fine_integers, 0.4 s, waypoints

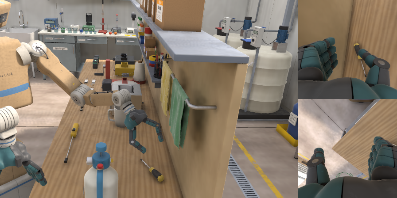R 663 -241 207, 0 0 -100, 0 100 0, 156, tips 0 -96 181, 43 93 184, 14 93 184, -14 93 184, -43 93 184. L 808 364 190, 72 6 -69, -47 -69 -55, 74, tips 0 51 180, 43 -48 184, 14 -48 184, -14 -48 184, -43 -48 184. Camera 1513 -585 895, -57 73 -38, 77 63 6
66295,-24132,20733,16,-31404,61,15640,0,-9582,18063,4273,9285,18368,1424,9285,18368,-1424,9285,18368,-4273,9285,18368,80777,36406,18996,-24007,9960,-9834,7392,0,5137,18048,4273,-4835,18354,1424,-4835,18354,-1425,-4835,18354,-4273,-4835,18354

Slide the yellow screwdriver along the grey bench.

66250,-24162,20747,10,-31403,29,15640,0,-9581,18064,4273,9284,18368,1425,9284,18368,-1424,9284,18368,-4273,9284,18368,81743,36359,17785,-24945,9151,-9775,7378,0,5098,18035,4273,-4845,18346,1424,-4845,18346,-1424,-4845,18346,-4273,-4845,18346
